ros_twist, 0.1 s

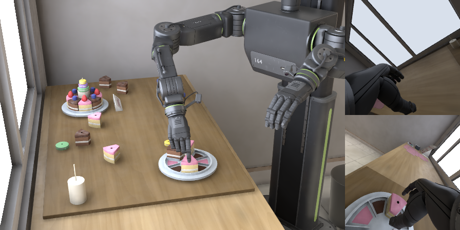R 580 48 82, -12 11 -99, 62 78 1, 38, tips 13 5 104, 13 74 105, 5 36 62, -8 34 54, -18 33 48. L 544 332 271, 37 2 -93, -93 -5 -37, 60, tips 13 -3 105, 17 -76 105, 4 -75 105, -10 -76 102, -23 -77 91. Base. Camera 1438 951 803, -60 -68 -43, -74 67 -1

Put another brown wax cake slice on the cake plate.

right_twist: {linear: {x: -0.077, y: -0.225, z: 0.021}, angular: {x: 0.07, y: -0.05, z: -0.67}}
right_gripper: {position: 0.039}
right_thumb: {thumb_x: 0.000, thumb_y: 0.000, thumb_z: 0.000}
right_index: {index_x: 0.000, index_y: 0.000, index_z: 0.000}
right_middle: {middle_x: 0.000, middle_y: 0.000, middle_z: 0.000}
right_ring: {ring_x: 0.000, ring_y: 0.000, ring_z: 0.000}
right_little: {little_x: 0.009, little_y: 0.000, little_z: 0.003}
left_twist: {linear: {x: 0.000, y: 0.000, z: 0.000}, angular: {x: 0.00, y: 0.00, z: 0.00}}
left_gripper: {position: 0.060}
left_thumb: {thumb_x: 0.000, thumb_y: 0.000, thumb_z: 0.000}
left_index: {index_x: 0.000, index_y: 0.000, index_z: 0.000}
left_middle: {middle_x: 0.000, middle_y: 0.000, middle_z: 0.000}
left_ring: {ring_x: 0.000, ring_y: 0.000, ring_z: 0.000}
left_little: {little_x: 0.000, little_y: 0.000, little_z: 0.000}
cmd_vel: {linear: {x: 0.000, y: 0.000}, angular: {z: 0.00}}
